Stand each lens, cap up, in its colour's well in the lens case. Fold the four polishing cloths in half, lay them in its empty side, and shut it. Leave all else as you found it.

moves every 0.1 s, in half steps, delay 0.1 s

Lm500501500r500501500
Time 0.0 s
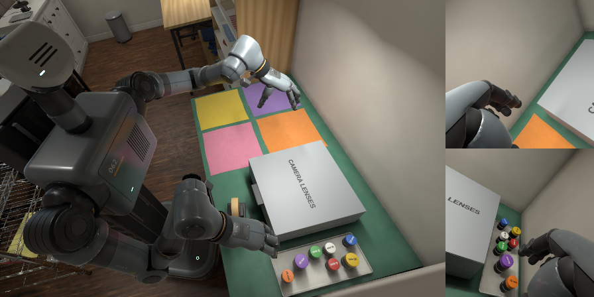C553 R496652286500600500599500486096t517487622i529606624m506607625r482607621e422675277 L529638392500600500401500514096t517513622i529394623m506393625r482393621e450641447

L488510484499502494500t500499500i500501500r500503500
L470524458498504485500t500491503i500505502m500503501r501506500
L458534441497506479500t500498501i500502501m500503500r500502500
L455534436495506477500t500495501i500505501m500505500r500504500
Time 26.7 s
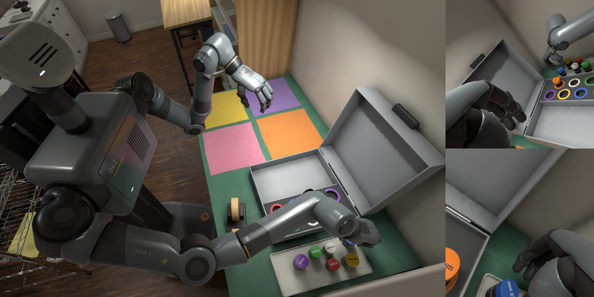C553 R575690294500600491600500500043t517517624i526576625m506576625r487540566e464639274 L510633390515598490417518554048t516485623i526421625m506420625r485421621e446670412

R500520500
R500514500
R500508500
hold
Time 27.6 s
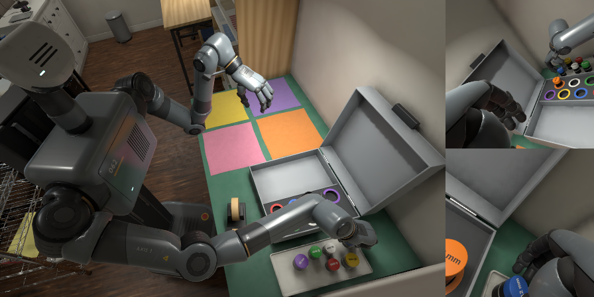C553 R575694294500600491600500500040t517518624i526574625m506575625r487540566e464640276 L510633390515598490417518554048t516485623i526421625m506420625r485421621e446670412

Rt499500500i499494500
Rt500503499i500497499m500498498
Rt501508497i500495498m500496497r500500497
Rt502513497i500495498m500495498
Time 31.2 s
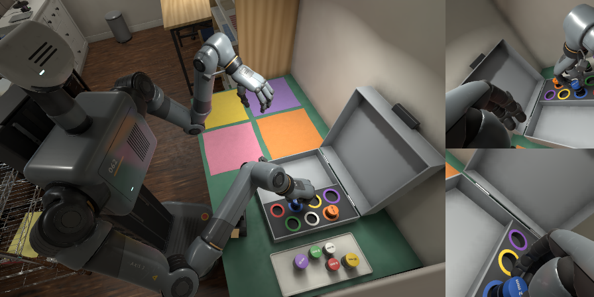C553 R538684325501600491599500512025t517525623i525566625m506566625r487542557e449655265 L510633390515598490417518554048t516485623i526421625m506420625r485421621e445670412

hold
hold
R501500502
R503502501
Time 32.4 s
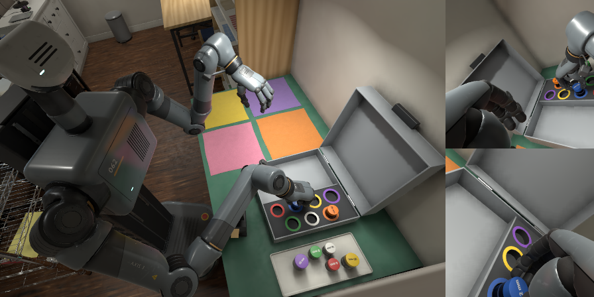C553 R539688325501600491599500512025t516525623i525566625m506566625r486543557e448656266 L510633390515598490417518554048t516485623i526421625m506420625r485421621e445670412

R498510501
R498506501
hold
hold
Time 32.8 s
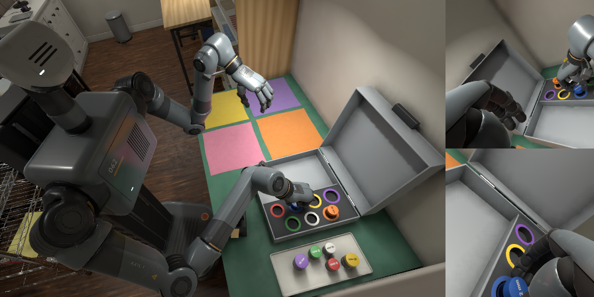C553 R538690325501600491599500512025t516524623i525566625m506566625r486543557e448657266 L510633390515598490417518554048t516485623i526421625m506420625r485421621e445670412

Rt501509499i500496499m500496499
R502502499t500503500i500498500m500499500
Rt500499500i500501500m500501500
Rt500499500
Rt500498500i500502500m500502500
Rt500498500i500503500m500503500
Rt500495500i501507500m500507500r500499501
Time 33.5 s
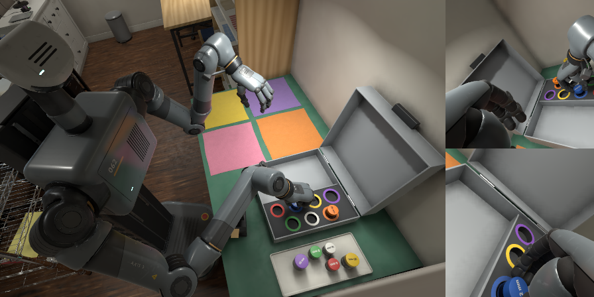C553 R539690325501600492599500512029t516522623i525567625m506568625r486543557e448657266 L510633390515598490417518554048t516485623i526421625m506420625r485421621e445670412

Rt501495500i501508500m500507500r500499505
Rt501497500r500497507
Rt501500500r500498507
R500498500r500499505
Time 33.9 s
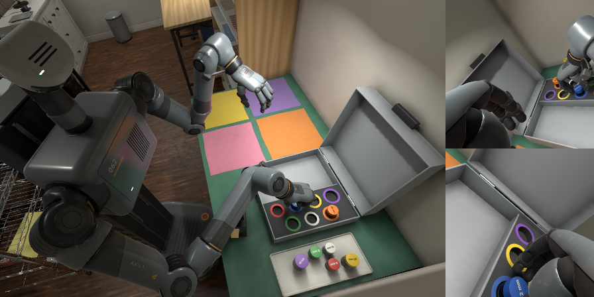C553 R539690325501600491599500512041t517518623i526575625m506575625r487541561e448657266 L510633390515598490417518554048t516485623i526421625m506420625r485421621e445670412

R498492501r500500503
R498482501
R500462500r500500501
R500448500
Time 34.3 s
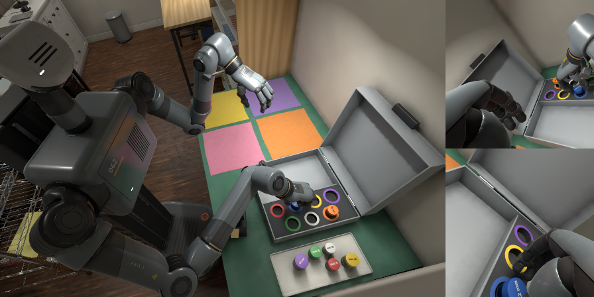C553 R539688325501600492599500512041t517518623i526576625m506575625r487540566e448656266 L510633390515598490417518554048t516485623i526421625m506420625r485421621e445670412

R500464500
hold
hold
hold
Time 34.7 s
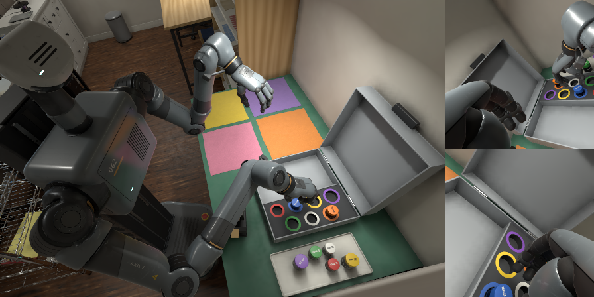C553 R539681325501600492599500512041t517518623i526576625m506575625r487540566e450655266 L510633390515598490417518554048t516485623i526421625m506420625r485421621e445670412

R505490492
R512482481t500499500
R527486463497508499500e511484487
R538496447497514499500m500501500
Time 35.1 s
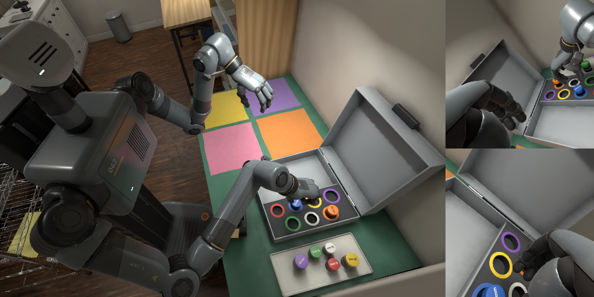C553 R541679322501600491599500511041t517518623i526576625m506575625r487540566e450654265 L509633390515598490417518554048t516485623i526421625m506420625r485421621e445670412

R543500439497518499500
R544500438496518500500t500499500i500501500
R543498439496518500500
R543498439496518500500t500499500m500501500
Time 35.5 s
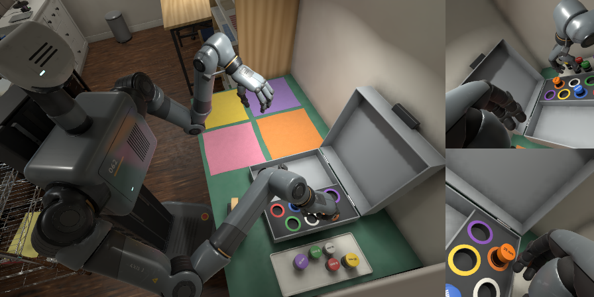C553 R550679309499599488600501498042t517517623i526576625m506576625r487540566e453650263 L510633390515598490417518554048t516485623i526421625m506420625r485421621e446670412

R543500439496516500500
R543500439496516498500t500499500i500501500
R541500440496518498500
R541498440496518500500t500499500m500501500
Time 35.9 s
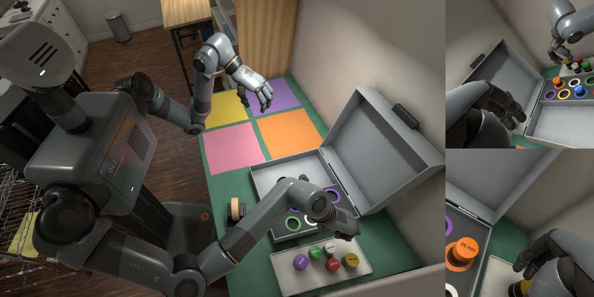C553 R560679295497599486599501485044t517517623i526577625m506577625r487540566e457646264 L510633390515598490417518554048t516485623i526421625m506420625r485421621e446670412

R543498439496516500500
R540500443496516498500
R527512460
R513520478
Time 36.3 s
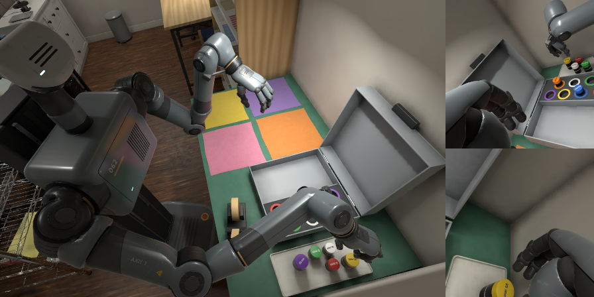C553 R568679282495599484596500473045t517516623i526577625m506578625r487540566e461640267 L510633390515598490417518554048t516485623i526421625m506420625r485421621e446670412

R507526489
R506524491
R504514495
hold
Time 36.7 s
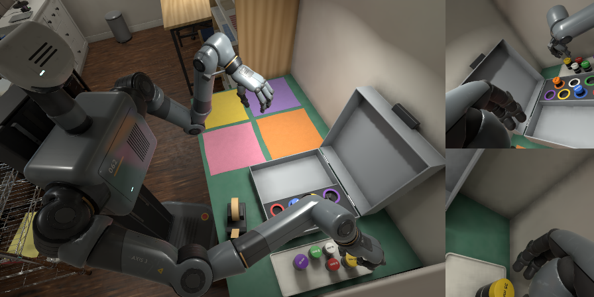C553 R570684280495599484596500473045t517516623i526577625m506578625r487540566e462640268 L510633390515598490417518554048t516485623i526421625m506420625r485421621e446670412

hold
R499500498
R499502498
R500512500
R501522502
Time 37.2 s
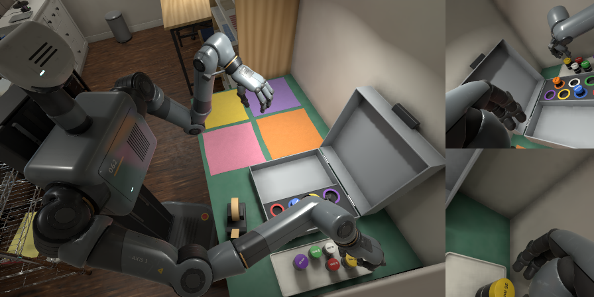C553 R570685279496599484596500473045t517516623i526577625m506578625r487540566e462640268 L510633390515598490417518554048t516485623i526421625m506420625r485421621e446670412

R501526502
R502526499
R500522500
R500514500
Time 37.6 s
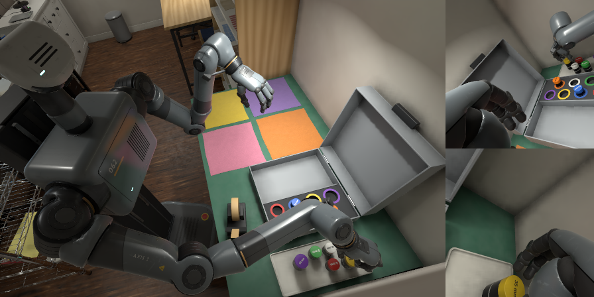C553 R570691279495599484596500473045t517516623i526577625m506578625r487540566e462641270 L510633390515598490417518554048t516485623i526421625m506420625r485421621e446670412

R500506500
R500502500
hold
Rt500503500i500496500m500497500
Rt500509500i499491500m500491500
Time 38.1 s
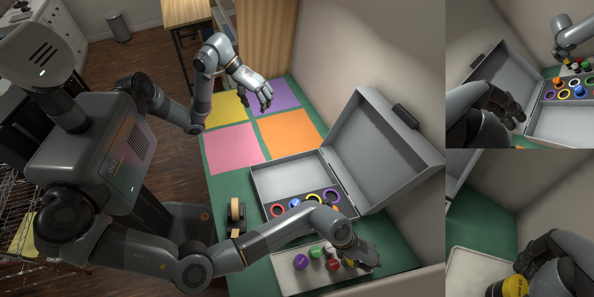C553 R571692280496599484596500473045t517516623i526577625m506578625r487540566e462641270 L510633390515598490417518554048t516485623i526421625m506420625r485421621e446670412

Rt500512500i499487500m500488500
Rt500511500i499491500m500487500
Rt500499500i500498499m500499499
Rt501505499i500498499m500499498r500500499
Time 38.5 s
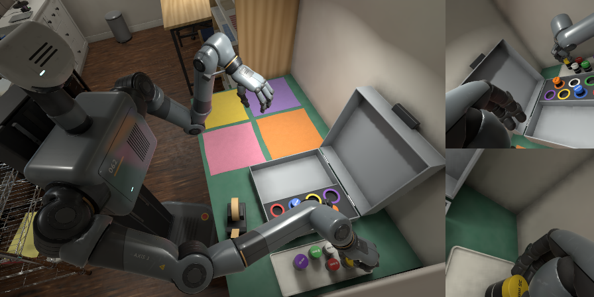C553 R571692280496599484596500473031t516522624i525569626m506570626r487540566e462641270 L510633390515598490417518554048t516485623i526421625m506420625r485421621e446670412

Rt501510497i500496498m500497497r500500497
Rt501513497i500495499m500495498
Ri500494499r500500497
Rt501512498i499493499m500493499r500500497
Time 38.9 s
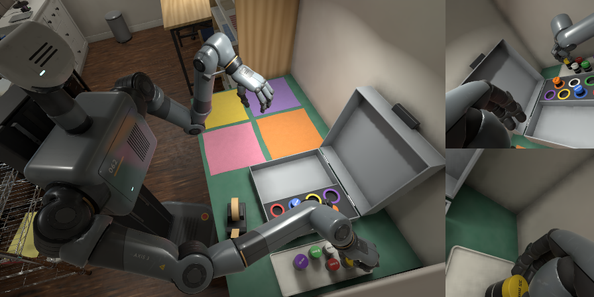C553 R571692280496599484596500473030t517523623i526569625m506570624r487540564e462641270 L510633390515598490417518554048t516485623i526421625m506420625r485421621e446670412

Rr500500497
Rr500500497
hold
R500498500m500494498r500501497
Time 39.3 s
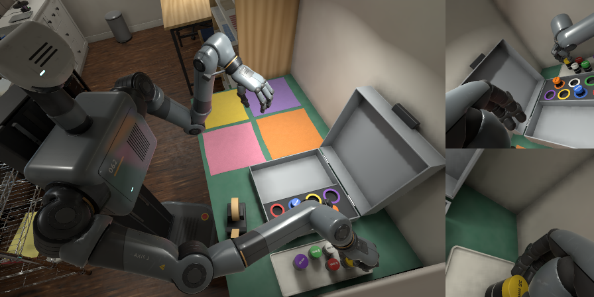C553 R571692280496599484596500473030t516523624i525568625m506570625r487540561e462641270 L510633390515598490417518554048t516485623i526421625m506420625r485421621e446670412

R500492500
R497482499
R497466499r500501498e506490487
R500450500e505484485
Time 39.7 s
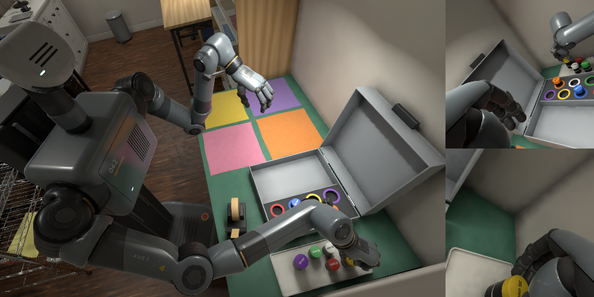C553 R570690279495599484596500473030t516522624i525568625m506569625r487541558e462641270 L510633390515598490417518554048t516485623i526421625m506420625r485421621e446670412

R500434500e511480487
R499430503
R498438508
R494454518
